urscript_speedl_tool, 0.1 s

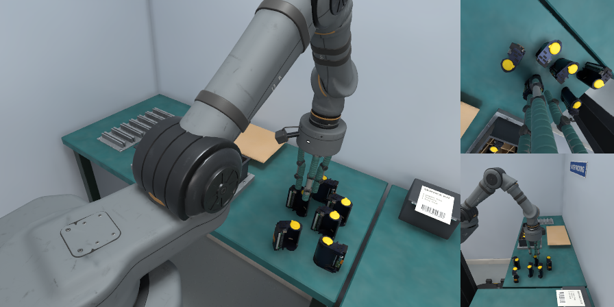R 216 525 587, 0 100 0, 70 1 -71, 33. Base. Camera 613, 2 58 81, 100 -4 0

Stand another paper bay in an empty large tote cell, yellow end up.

speedl(in_tool([0.000, 0.000, 0.000, 0.00, 0.00, 0.00]), a=5)
rq_move(218)
set_base([0.000, 0.000, 0.00])
